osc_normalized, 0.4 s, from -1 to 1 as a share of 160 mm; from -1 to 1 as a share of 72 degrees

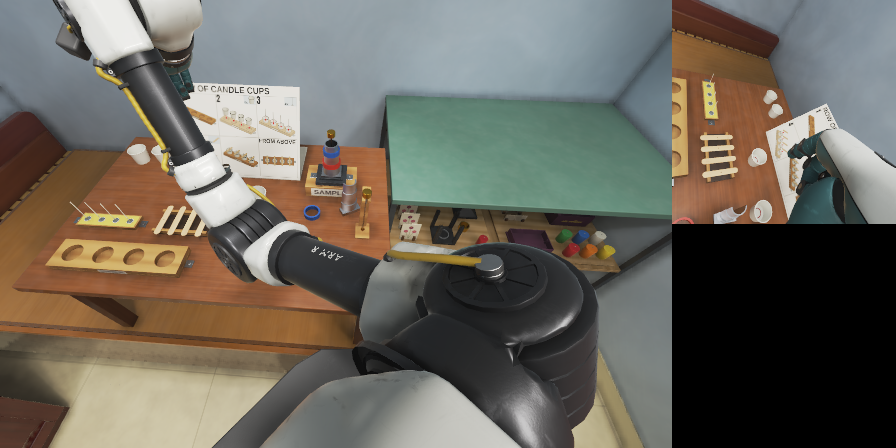R 582 -186 426, 0 0 -100, 100 0 0, 72, tips 15 -12 123, 16 105 124, 6 43 75, -9 40 68, -22 38 62. Base. Head -45 52. Camera 47 -56 721, 44 -43 -79, -70 -71 0

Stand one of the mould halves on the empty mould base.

[0.036, -0.037, -0.175, 0.002, 0.001, -0.083, -0.07, 0.001, 0.091, 0.009, -0.002, -0.097, 0.008, 0.000, 0.000, 0.000, -0.003, 0.006, -0.023, 0.006, 0.005, -0.011, 0.000, 0.000, 0.000, 0.000, 0.000]
